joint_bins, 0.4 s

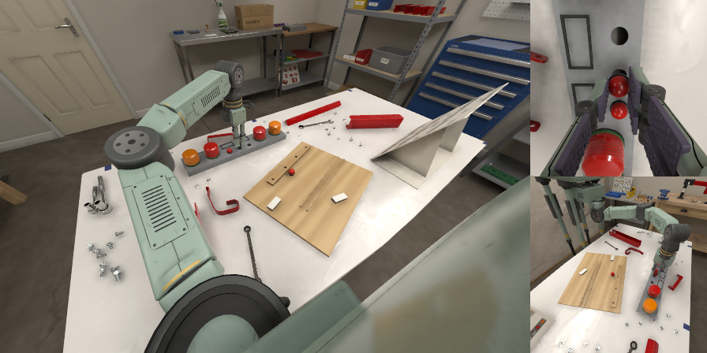R joints -13 101 88 69 80 97 31, 804 -231 69, 0 0 -100, -100 -5 0, 20. Torso joints 578. Base. Head -29 48. Camera 225 -38 506, 59 -32 -74, -48 -88 0

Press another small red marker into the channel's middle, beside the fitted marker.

127 126 130 130 129 125 127 0 128 128 128 128 128 128
